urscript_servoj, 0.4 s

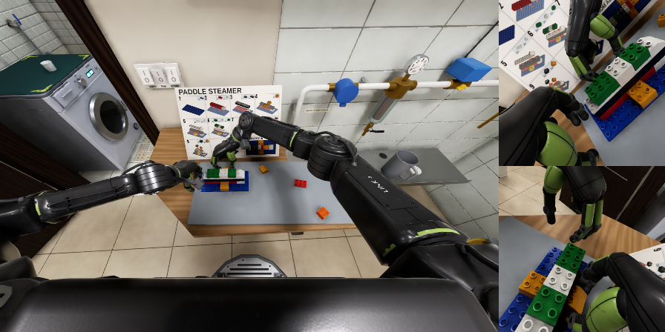R joints 71 -2 -89 42 116 -64 -55, 490 102 46, -26 -1 -97, -2 100 0, 30, tips 17 24 124, 24 69 125, 8 69 125, -10 43 56, -22 42 51. L joints 49 62 -75 129 28 -67 65, 410 204 70, 1 1 -100, -99 17 -1, 41, tips 15 -19 124, 24 -75 125, 6 -75 125, -10 -40 66, -21 -40 59. Torso joints 429. Base. Head 0 54. Camera 96 3 608, 59 0 -81, 0 -100 0
servoj([1.2364, -0.0278, -1.5518, 0.7309, 2.0163, -1.1159, -0.9590]) # right
rq_move(176) # right
set_thumb([0.017, 0.024, 0.124]) # right
set_index([0.024, 0.069, 0.125]) # right
set_middle([0.008, 0.069, 0.125]) # right
set_ring([-0.010, 0.043, 0.056]) # right
set_little([-0.022, 0.042, 0.051]) # right
servoj([0.8517, 1.0784, -1.3054, 2.2470, 0.4828, -1.1615, 1.1265]) # left
rq_move(146) # left
set_thumb([0.015, -0.019, 0.124]) # left
set_index([0.024, -0.075, 0.125]) # left
set_middle([0.006, -0.075, 0.125]) # left
set_ring([-0.010, -0.040, 0.066]) # left
set_little([-0.021, -0.040, 0.059]) # left
set_torso([0.429])
set_base([0.000, 0.000, 0.0000])
set_head([-0.0005, 0.9413])

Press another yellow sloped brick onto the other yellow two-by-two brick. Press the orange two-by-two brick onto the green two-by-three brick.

servoj([1.3200, 0.0453, -1.5684, 0.8911, 2.0366, -1.1162, -0.8423]) # right
rq_move(144) # right
set_thumb([0.015, 0.018, 0.124]) # right
set_index([0.024, 0.074, 0.125]) # right
set_middle([0.006, 0.075, 0.125]) # right
set_ring([-0.010, 0.041, 0.061]) # right
set_little([-0.022, 0.039, 0.056]) # right
servoj([0.8500, 1.0788, -1.3059, 2.2495, 0.4794, -1.1624, 1.1287]) # left
set_little([-0.022, -0.040, 0.059]) # left
set_base([0.000, 0.000, -0.0003])
